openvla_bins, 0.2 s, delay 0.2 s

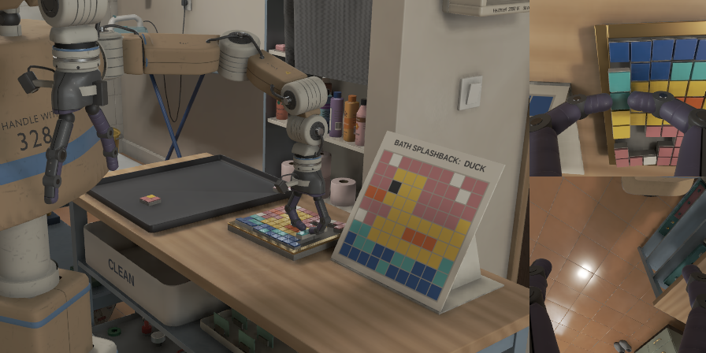R -246 -1 1039, -1 95 32, 35 -29 89, 126, tips 0 -74 146, 0 74 147. L 95 124 1670, 3 96 29, -66 -20 72, 13, tips 0 17 131, 0 -12 131. Base. Camera 688, 1 -95 -32

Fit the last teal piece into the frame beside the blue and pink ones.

128 128 128 128 128 128 255 128 128 128 128 128 128 128 128 128 128 128 128 0 128 128 127 128 128 128 128 128 128
